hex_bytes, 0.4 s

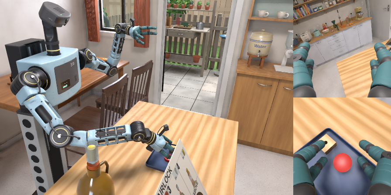R 136 676 846, 72 64 28, 36 0 -93, 61, tips 19 -38 131, 19 38 131, -19 38 131, -19 -38 131. L 19 239 1367, 80 7 -60, -59 32 -75, 112, tips 19 66 131, 19 -66 131, -19 -66 131, -19 66 131. Base. Camera 1517, 1 43 90, 100 -3 0

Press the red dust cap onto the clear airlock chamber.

72180C8CE800800800739800800800800800800800800800800800800800800800800800800000800800800800800800800800800800800800800800800
